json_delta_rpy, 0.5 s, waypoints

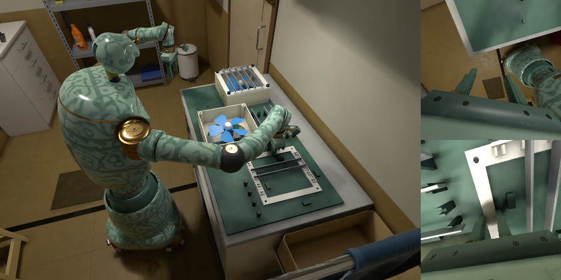R 614 -366 844, 0 0 -100, -27 -96 0, 23. L 429 249 994, 0 0 -100, -69 -72 0, 60. Base. Camera 75 -841 1659, 31 61 -73, 87 -49 -4

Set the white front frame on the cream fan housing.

{"right": {"position": {"x": 0.7, "y": 0.1, "z": 28.7}, "grip": 0.00}, "left": {"position": {"x": -0.1, "y": 0.0, "z": 0.0}}}
